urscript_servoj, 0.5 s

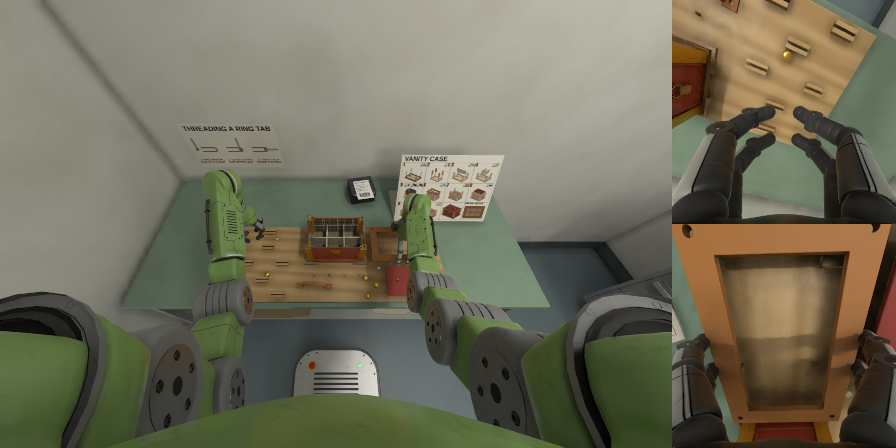R joints 8 28 -2 63 146 107 -42, 565 -267 42, 0 0 -100, -100 0 0, 126, tips 19 -85 140, 18 85 139, -18 85 139, -18 -85 139. L joints 13 -4 58 52 129 135 47, 520 302 186, 0 0 -100, -35 94 1, 19, tips 18 17 147, 18 -18 147, -18 -18 147, -18 17 147. Torso joints 839. Base. Head 0 56. Camera 106 0 873, 56 0 -83, 0 -100 0
servoj([0.1425, 0.4826, -0.0319, 1.0916, 2.5464, 1.8711, -0.7367]) # right
rq_move(0) # right
set_thumb([0.019, -0.085, 0.140]) # right
set_index([0.018, 0.085, 0.139]) # right
set_middle([-0.018, 0.085, 0.139]) # right
set_ring([-0.018, -0.085, 0.139]) # right
servoj([0.2317, -0.0673, 1.0189, 0.9014, 2.2592, 2.3551, 0.8131]) # left
rq_move(217) # left
set_thumb([0.018, 0.017, 0.147]) # left
set_index([0.018, -0.018, 0.147]) # left
set_middle([-0.018, -0.018, 0.147]) # left
set_ring([-0.018, 0.017, 0.147]) # left
set_torso([0.839])
set_base([0.000, 0.000, 0.0000])
set_head([0.0008, 0.9775])

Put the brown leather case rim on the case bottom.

servoj([0.0735, 0.3797, 0.1782, 1.3018, 2.2565, 2.3666, -0.9581]) # right
set_thumb([0.019, -0.062, 0.148]) # right
set_index([0.018, 0.048, 0.150]) # right
set_middle([-0.018, 0.047, 0.150]) # right
set_ring([-0.018, -0.052, 0.149]) # right
set_index([0.018, -0.018, 0.146]) # left
set_middle([-0.018, -0.018, 0.146]) # left
set_ring([-0.018, 0.018, 0.146]) # left
set_base([0.000, 0.000, -0.0002])
set_head([0.0034, 0.9776])
